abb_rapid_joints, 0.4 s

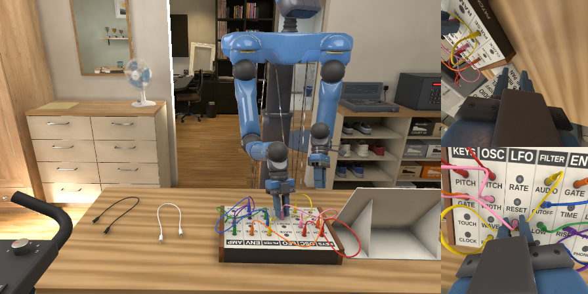R joints -11 24 88 2 -91 -4, 635 -103 886, 33 9 -94, 26 -97 0, 21. L joints -24 2 123 -9 -96 -112, 494 73 926, 50 -5 -87, -64 66 -40, 26. Torso joints 667. Base. Camera 1521 -323 1469, -94 0 -35, -1 100 1
T_ROB_R: MoveAbsJ [-10.9,23.8,87.8,1.7,-91.4,-3.8], vmax, fine, tool0;
T_ROB_R: g_MoveTo 21.2;
T_ROB_L: MoveAbsJ [-23.5,1.7,123.1,-8.9,-95.9,-111.5], vmax, fine, tool0;
T_ROB_L: g_MoveTo 26.3;
Set_torso [666.5];
Set_base [0.0,0.0,0.0];

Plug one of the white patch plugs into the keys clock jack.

T_ROB_R: MoveAbsJ [-10.9,23.9,88.6,1.6,-92.4,-3.7], vmax, fine, tool0;
T_ROB_R: g_MoveTo 21.8;
T_ROB_L: MoveAbsJ [-23.6,1.7,123.1,-8.9,-95.8,-111.5], vmax, fine, tool0;
